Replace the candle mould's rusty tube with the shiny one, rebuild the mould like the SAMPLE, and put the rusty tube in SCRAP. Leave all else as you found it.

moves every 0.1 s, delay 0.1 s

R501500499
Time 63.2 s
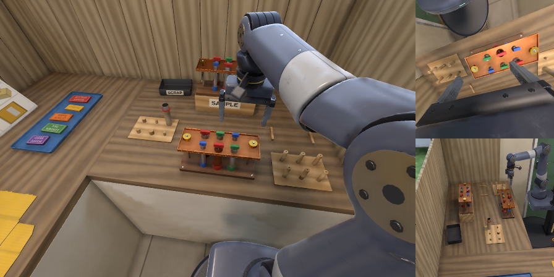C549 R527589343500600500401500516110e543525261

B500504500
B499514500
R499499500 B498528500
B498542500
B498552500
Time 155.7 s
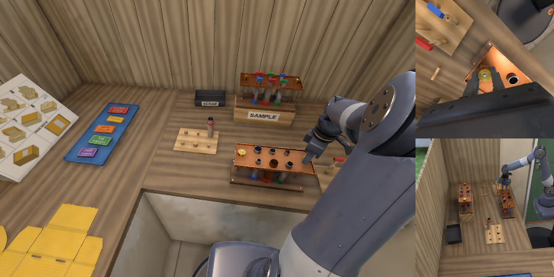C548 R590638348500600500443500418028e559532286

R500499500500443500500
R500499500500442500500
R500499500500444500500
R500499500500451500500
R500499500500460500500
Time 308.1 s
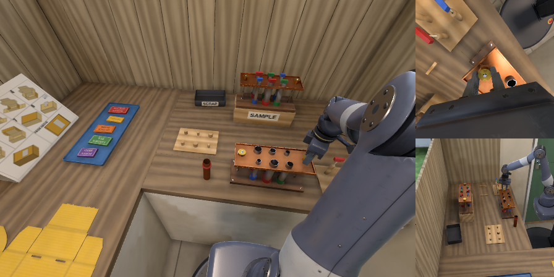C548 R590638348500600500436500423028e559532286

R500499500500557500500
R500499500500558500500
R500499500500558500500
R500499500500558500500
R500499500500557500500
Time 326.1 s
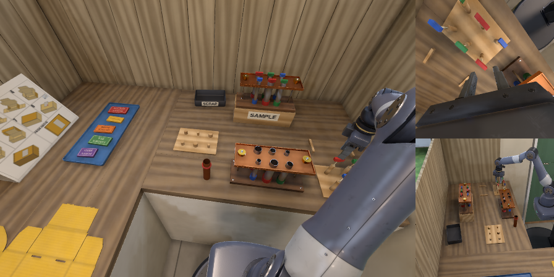C548 R625635354500600500441500420039e577543295

R502516500501474500500
R500515499500486499500
R500513499
R500507499
R499502499
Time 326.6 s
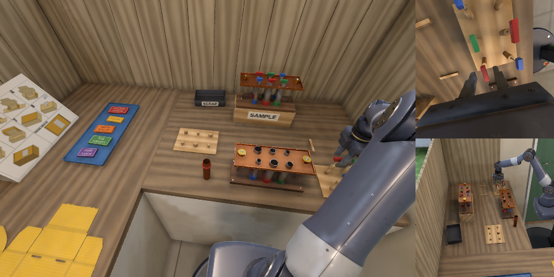C548 R628646354500600500488500401039e580546298

hold
hold
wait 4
R500498500
hold
hold
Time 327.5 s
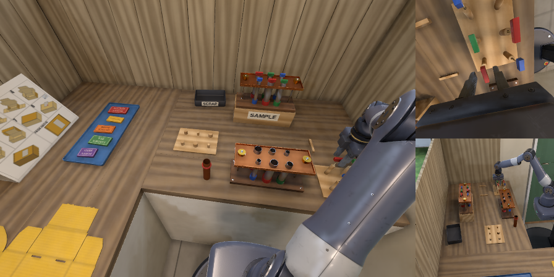C548 R628646354500600500487500401039e580546298

R499500499
R499500499500500500468
hold
hold
hold
hold
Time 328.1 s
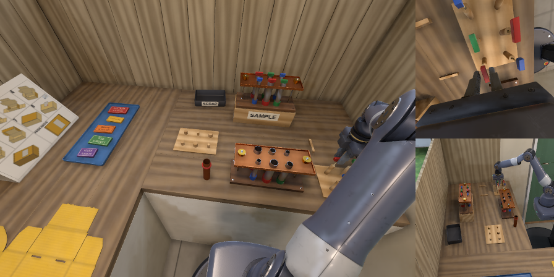C548 R628646355500600500487500401022e580546298

hold
hold
hold
R500493499
R500481499
R500467499
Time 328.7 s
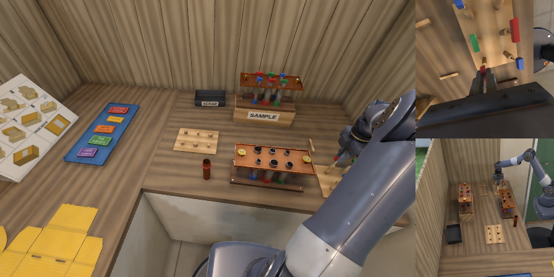C548 R628645354500600500487500401009e580546298

R500456499
R500457499
R500467499
R500479500
R499491500
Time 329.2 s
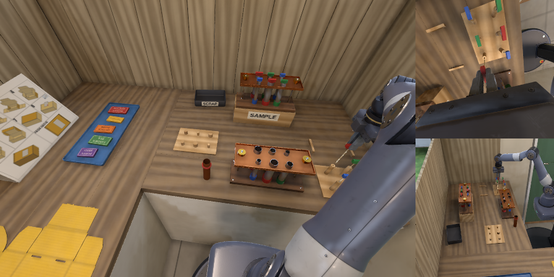C548 R628625354500600500487500401009e576541293

hold
R500499499
hold
hold
R500487499
R499472500
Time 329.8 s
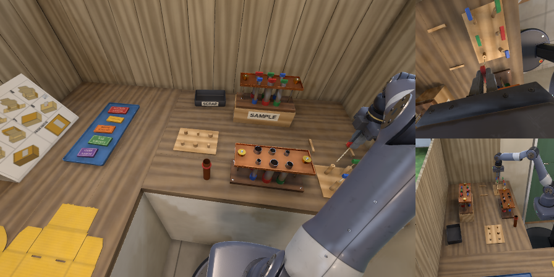C548 R628623354500600500487500401009e576541293

R493458500
R486452500
R473456501
R461467503
R451481504
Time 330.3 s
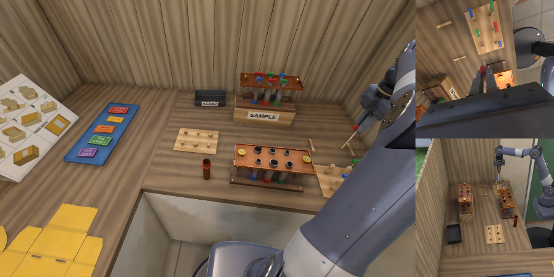C548 R621603355500600500487500401009e570536289

R446491504
R444497504
R445499504
R445500504
R444499504
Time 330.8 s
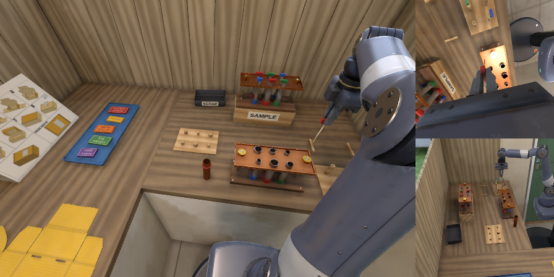C548 R590598357501600500487500401009e556530282

R443499504
R445500504
R444503504
R448506504
R455515503
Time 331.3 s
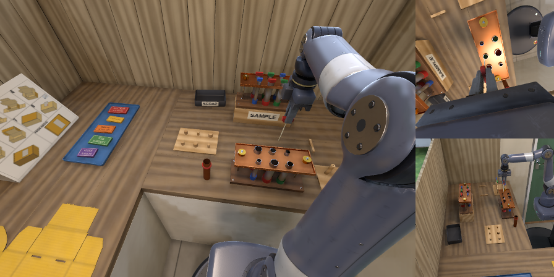C548 R560599360501600500487500401009e547528278

R467524502
R483535501
R494544501
R499550500
R501549500
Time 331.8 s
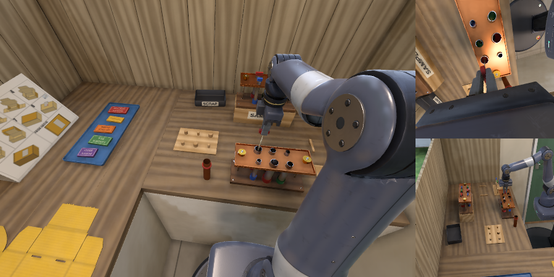C548 R548614361500600500487500401009e544529281

R501540499
R500533499
R500523499
R500515500
R501507499
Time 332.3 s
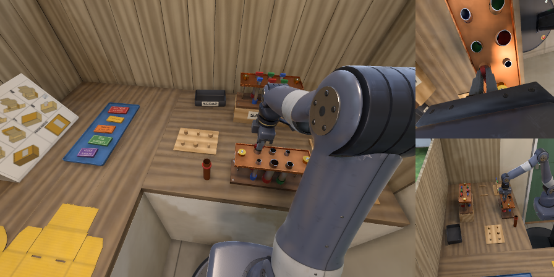C548 R548635361500600500487500401009e544532289

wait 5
R500500499500500500517
hold
hold
hold
hold
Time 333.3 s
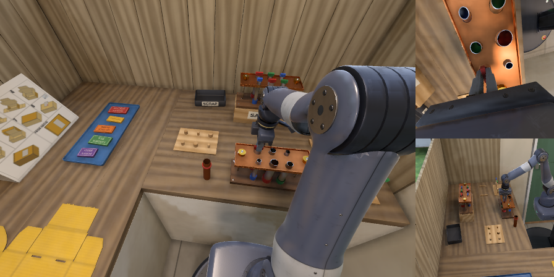C548 R548637361500600500487500401012e544532290

hold
hold
hold
R501493500
R501482500
R505476498
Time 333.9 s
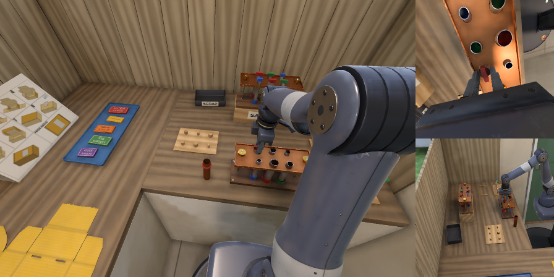C548 R548636361500600500487500401026e544532290

R512478495
R524483491
R538490487
R548497483
R551502483
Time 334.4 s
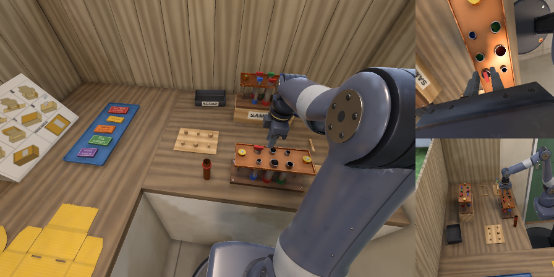C548 R558626358500600500487500401026e547529283

R552503483
R551504482
R550504482
R550504483
R551504483
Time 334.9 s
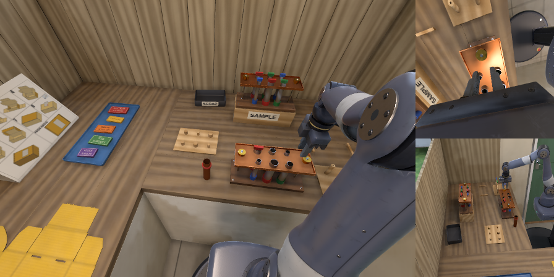C548 R585628349499600500487500401026e555529281

R551504483
R551505483
R549507483
R545513485
R540522487
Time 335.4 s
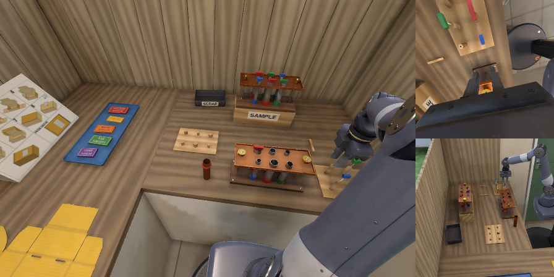C548 R610630341499600500487500401026e566532282

R526526491
R514526495
R505522498
R501518499
R499511500501500500500
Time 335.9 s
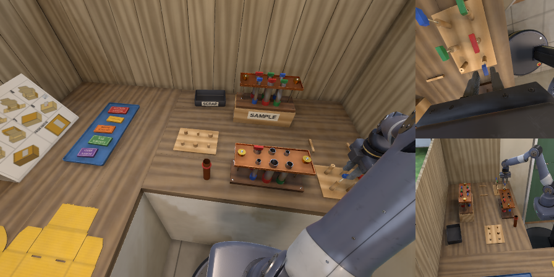C548 R625642336500600500487500401026e576538287

R499505500
hold
hold
R499499499500500500481
hold
